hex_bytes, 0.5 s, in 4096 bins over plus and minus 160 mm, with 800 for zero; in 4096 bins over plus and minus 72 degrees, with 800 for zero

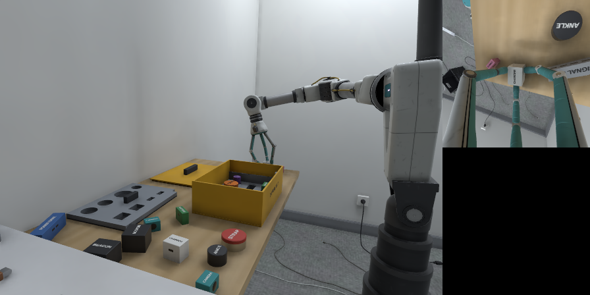R 223 311 1246, 26 95 -16, -64 29 71, 39, tips 0 -26 199, 22 13 200, -22 13 199. Base. Camera 343, 0 19 98, 100 -2 0

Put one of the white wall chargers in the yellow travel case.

8CC68C57C800800800DDE800800800800800800800800800800800800
